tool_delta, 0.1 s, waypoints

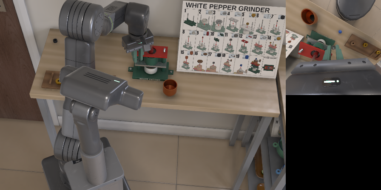R -10 1212 1077, -1 100 0, -90 -1 -44, 14. Base. Camera 1372, 1 80 59, 100 -1 0

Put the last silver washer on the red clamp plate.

R493410480501500482498 B500499500
